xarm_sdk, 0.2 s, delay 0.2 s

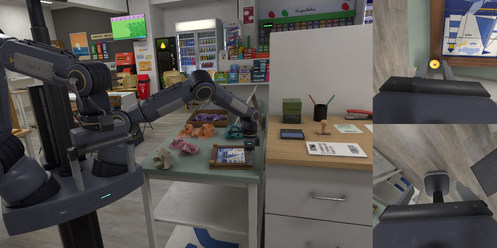R 445 5 306, 0 0 -100, 0 -100 0, 110. L 253 716 43, 0 -1 -100, -65 76 -1, 34. Base. Camera 1002 -149 576, -79 55 -28, 59 81 -8
right.set_servo_cartesian([445.3, 4.9, 305.9, 179.9, 0.1, 0.0])
right.set_gripper_position(850)
left.set_servo_cartesian([253.2, 716.2, 43.5, -179.7, -0.1, -139.2])
left.set_gripper_position(265)
base.move(0.0, 0.0, 0.0)

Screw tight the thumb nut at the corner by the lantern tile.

right.set_servo_cartesian([445.3, 4.8, 305.9, 179.9, 0.1, 0.0])
left.set_servo_cartesian([253.1, 716.3, 43.7, -179.7, -0.1, -139.2])
left.set_gripper_position(126)
base.move(-0.2, 0.0, 0.0)
